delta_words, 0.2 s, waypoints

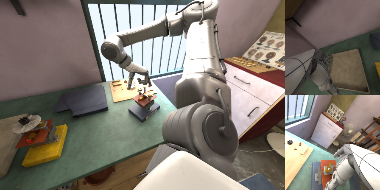R -14 328 492, 2 100 1, 98 -2 18, 73, tips 9 -10 133, 17 111 135, 7 47 82, -11 43 71. L -599 221 117, 0 100 0, 81 0 -59, 104, tips 9 10 133, 25 -112 135, 6 -113 135, -11 -113 131. Base. Head -54 38. Camera 497, 0 62 78, 100 0 0

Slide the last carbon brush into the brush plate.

R right 0 close 1t500502500i500499500m500500499r500500500 L right 0
